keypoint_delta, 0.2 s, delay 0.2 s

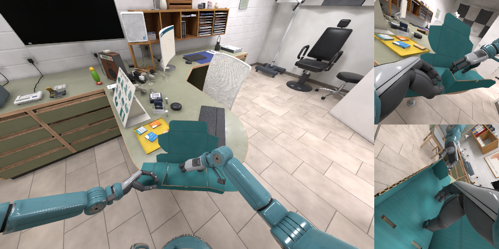R 24 609 294, -2 97 25, -100 -2 1, 69, tips 15 5 124, 21 89 126, 4 89 125. L -146 590 221, 89 45 -8, -9 -1 -100, 11, tips 16 -35 123, 21 -61 123, 4 -60 123. Base. Camera 1377, 0 70 72, 100 0 0

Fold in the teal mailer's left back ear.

R501513498484502499512501498t505507500i502505499m500500500 L441485541498499479501500518t500511502i500491501m500490501 B500500500
